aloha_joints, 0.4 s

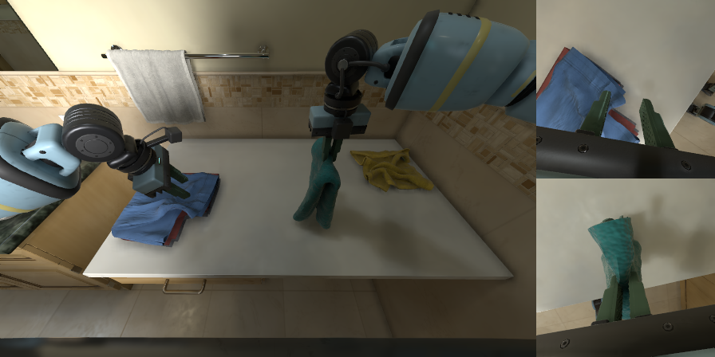R joints 135 28 -102 87 -74 92 -123, 541 -152 1048, -1 -6 -100, 1 -100 6, 10. L joints 99 57 -66 119 81 -82 -13, 495 220 984, 28 -26 -92, -92 -34 -18, 39. Torso joints 420. Base. Head 0 46. Camera 188 0 1329, 70 0 -72, 0 -100 0
[1.723, 0.996, -1.145, 2.073, 1.411, -1.429, -0.219, 0.36, 2.362, 0.486, -1.779, 1.519, -1.289, 1.605, -2.151, 0.09, 0.420, 0.000, 0.000, 0.000, 0.001, 0.798]

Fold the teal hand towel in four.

[1.723, 0.995, -1.145, 2.073, 1.411, -1.429, -0.219, 0.36, 2.363, 0.486, -1.780, 1.519, -1.289, 1.606, -2.152, 0.05, 0.420, 0.000, 0.000, 0.000, 0.001, 0.798]
